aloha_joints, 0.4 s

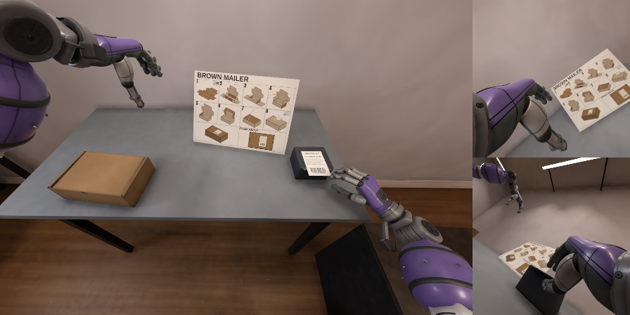R joints 10 31 17 75 139 -64 -108, 443 -327 899, 68 55 -48, 37 30 88, 25, tips 15 27 124, 21 67 125, 4 67 125, -13 68 122. L joints 72 49 -24 119 51 -85 30, 536 213 1178, 30 -7 -95, -93 21 -31, 84, tips 15 3 125, 21 -96 126, 4 -96 125, -13 -97 122. Torso joints 483. Base. Head 0 49. Camera 137 0 1371, 66 0 -75, 0 -100 0
[1.252, 0.862, -0.427, 2.082, 0.889, -1.481, 0.519, 0.88, 0.015, 0.003, 0.125, 0.021, -0.096, 0.126, 0.004, -0.096, 0.125, -0.013, -0.097, 0.122, 0.181, 0.536, 0.291, 1.313, 2.421, -1.125, -1.893, 0.26, 0.015, 0.027, 0.124, 0.021, 0.067, 0.125, 0.004, 0.067, 0.125, -0.013, 0.068, 0.122, 0.483, 0.000, 0.000, 0.000, 0.000, 0.851]

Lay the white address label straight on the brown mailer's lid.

[1.250, 0.863, -0.427, 2.082, 0.889, -1.480, 0.519, 0.88, 0.015, 0.003, 0.125, 0.021, -0.096, 0.126, 0.004, -0.096, 0.125, -0.013, -0.096, 0.122, 0.253, 0.521, 0.214, 1.300, 2.404, -1.060, -1.898, 0.27, 0.015, 0.026, 0.124, 0.021, 0.067, 0.125, 0.004, 0.067, 0.125, -0.013, 0.068, 0.122, 0.483, 0.000, 0.000, 0.000, 0.001, 0.851]
